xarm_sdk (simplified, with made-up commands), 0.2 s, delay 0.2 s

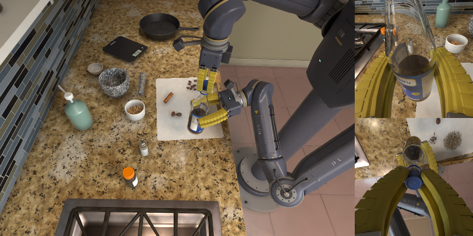R 612 116 320, 0 0 -100, -37 -93 0, 18. L 628 116 174, 95 15 -27, 16 -99 1, 62. Camera 758 575 788, -8 -59 -81, -100 9 4
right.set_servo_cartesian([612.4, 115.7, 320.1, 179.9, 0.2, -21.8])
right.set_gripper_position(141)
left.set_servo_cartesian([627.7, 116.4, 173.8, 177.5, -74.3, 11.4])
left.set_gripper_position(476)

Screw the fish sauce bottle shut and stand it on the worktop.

right.set_servo_cartesian([612.7, 115.0, 310.7, 180.1, -0.2, -21.9])
right.set_gripper_position(108)
left.set_servo_cartesian([627.4, 116.4, 175.0, 177.5, -74.3, 11.4])
left.set_gripper_position(392)
